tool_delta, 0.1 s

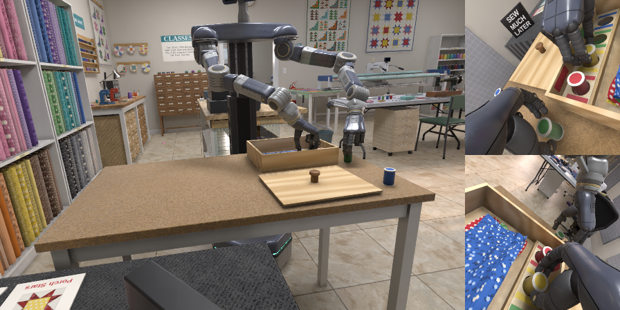R 275 299 1044, 0 100 0, 99 0 16, 26, tips 15 24 124, 24 65 126, 7 65 125, -10 43 56, -22 42 51. L 444 308 1050, 0 100 0, 44 0 90, 44, tips 15 -17 124, 24 -76 126, 6 -76 125, -10 -41 66, -22 -39 60. Base. Camera 360, -1 28 96, 100 5 0

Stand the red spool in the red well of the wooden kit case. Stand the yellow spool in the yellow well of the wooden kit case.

R500500500500500500485t501509498i499494498m500498500r500500500l500500500 L499500500500500500498t500498500i500503500m500503500r500500500l500500500 B500500500
